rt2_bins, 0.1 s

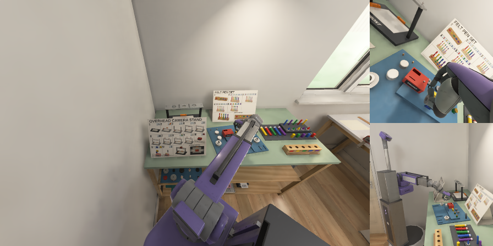R 154 -672 943, 0 0 -100, 78 -63 0, 0, tips 18 37 104, 19 57 104, 7 32 70, -8 28 65, -17 31 57. Base. Head -49 44. Camera 9 107 1668, 48 -54 -69, -75 -66 0

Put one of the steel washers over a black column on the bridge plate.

0 145 135 132 128 128 128 255 128 128 128 128 128 128 128 128 128 128 128 128 128 128 128 128 128 128 128 128
